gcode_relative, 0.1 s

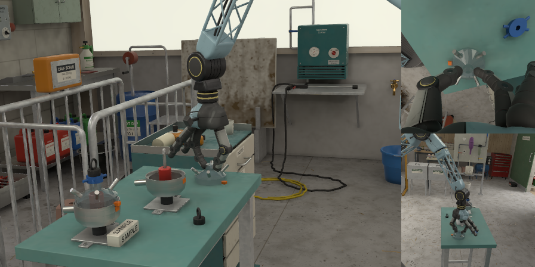R 575 -444 896, 0 0 -100, 72 -69 0, 24, tips 0 -25 176, 30 125 157, 0 22 178, -30 125 157. Camera 648 967 1302, -3 -97 -22, -100 4 -4

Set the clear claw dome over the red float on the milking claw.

G91 G1 X0.0 Y0.0 Z0.0 A0.0 B0.0 C0.0 S7.2
M100 (thumb) 0.0 3.9 -0.9
M100 (index) 0.0 -5.0 4.0
M100 (middle) 0.0 -5.8 -1.9
M100 (ring) 0.0 -3.0 3.0
